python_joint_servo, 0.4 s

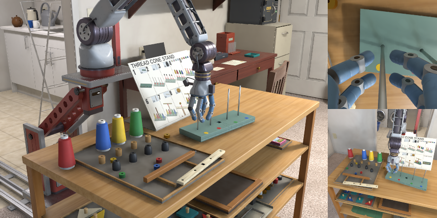R joints -2 48 99 -1 33 -86, 786 17 86, 0 -1 -100, 3 100 -1, 20, tips 18 -18 147, 18 18 147, -18 17 147, -18 -17 147. Torso joints 535. Base. Camera 1521 -1093 564, -61 73 -32, 77 64 0
arm.servo_j([-0.032, 0.833, 1.732, -0.011, 0.572, -1.495])
arm.gripper.move(0.020)
arm.move_thumb(0.018, -0.018, 0.147)
arm.move_index(0.018, 0.018, 0.147)
arm.move_middle(-0.018, 0.017, 0.147)
arm.move_ring(-0.018, -0.017, 0.147)
torso.move(0.535)
base.move(0.000, 0.000, 0.000)

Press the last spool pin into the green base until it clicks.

arm.servo_j([-0.033, 0.857, 1.729, -0.012, 0.551, -1.495])
arm.gripper.move(0.021)
arm.move_middle(-0.018, 0.018, 0.147)
arm.move_ring(-0.018, -0.018, 0.147)
